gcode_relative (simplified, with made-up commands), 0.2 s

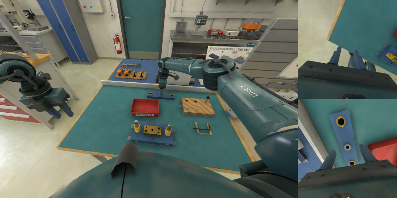R 631 -196 53, 1 0 -100, -96 29 -1, 74. L 410 289 182, 1 0 -100, 0 -100 0, 38. Base. Head -10 45. Camera 109 -14 517, 70 -12 -71, -17 -99 0

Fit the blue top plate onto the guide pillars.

T1 G91 G1 X-0.2 Y-0.1 Z-0.5
